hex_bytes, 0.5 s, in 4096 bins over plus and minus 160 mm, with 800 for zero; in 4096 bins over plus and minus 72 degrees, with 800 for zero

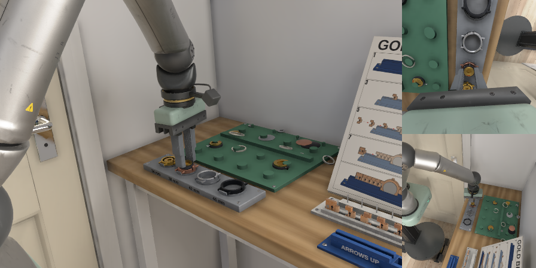R -66 368 839, -1 100 0, -59 -1 -81, 24. Camera 404, -3 35 94, 100 9 0

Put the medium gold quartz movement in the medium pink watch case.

7FF800849800800800CEC
